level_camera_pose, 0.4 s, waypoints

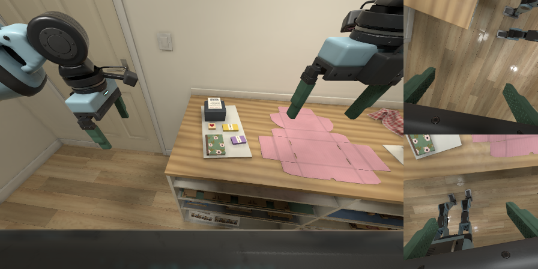R 242 173 231, 0 100 -1, 100 0 -1, 110. L -236 270 287, 0 100 0, -1 0 -100, 110. Base. Head 0 46. Camera 568, 0 72 70, 100 0 0
R561543308500600499600500499110 L441568322500600500499500400110 B500500500 E500500

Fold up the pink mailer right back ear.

B503469495
